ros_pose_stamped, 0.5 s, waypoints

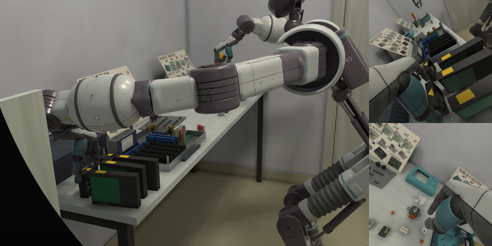R 586 -461 1011, 0 0 -100, 100 0 0, 2, tips 21 42 153, 24 74 155, 9 54 93. L 678 655 862, 0 -2 -100, -14 99 -2, 65, tips 21 0 153, 21 -116 154, 9 -55 93. Base. Camera -33 1528 1325, 38 -88 -29, -92 -39 -4
right_pose: {position: {x: 0.5858, y: -0.4614, z: 1.0111}, orientation: {x: -0.709, y: -0.706, z: 0.000, w: 0.002}}
right_gripper: {position: 0.0020}
right_thumb: {thumb_x: 0.0209, thumb_y: 0.0418, thumb_z: 0.1533}
right_index: {index_x: 0.0238, index_y: 0.0744, index_z: 0.1550}
right_middle: {middle_x: 0.0085, middle_y: 0.0540, middle_z: 0.0928}
left_pose: {position: {x: 0.6784, y: 0.6551, z: 0.8617}, orientation: {x: 0.071, y: -0.997, z: 0.010, w: 0.001}}
left_gripper: {position: 0.0649}
left_thumb: {thumb_x: 0.0213, thumb_y: -0.0001, thumb_z: 0.1532}
left_index: {index_x: 0.0213, index_y: -0.1163, index_z: 0.1545}
left_middle: {middle_x: 0.0087, middle_y: -0.0546, middle_z: 0.0926}
base: {forward: 0.0000, left: 0.0000, turn_left: 0.000}

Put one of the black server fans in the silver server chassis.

right_pose: {position: {x: 0.5856, y: -0.4610, z: 1.0113}, orientation: {x: -0.709, y: -0.706, z: 0.000, w: 0.002}}
right_gripper: {position: 0.0019}
right_thumb: {thumb_x: 0.0211, thumb_y: 0.0422, thumb_z: 0.1532}
right_index: {index_x: 0.0234, index_y: 0.0743, index_z: 0.1549}
right_middle: {middle_x: 0.0085, middle_y: 0.0537, middle_z: 0.0930}
left_pose: {position: {x: 0.6782, y: 0.6553, z: 0.8620}, orientation: {x: 0.071, y: -0.997, z: 0.010, w: 0.000}}
left_gripper: {position: 0.0520}
left_thumb: {thumb_x: 0.0215, thumb_y: -0.0089, thumb_z: 0.1532}
left_index: {index_x: 0.0213, index_y: -0.1054, index_z: 0.1544}
left_middle: {middle_x: 0.0086, middle_y: -0.0546, middle_z: 0.0925}
base: {forward: 0.0001, left: -0.0001, turn_left: 0.000}
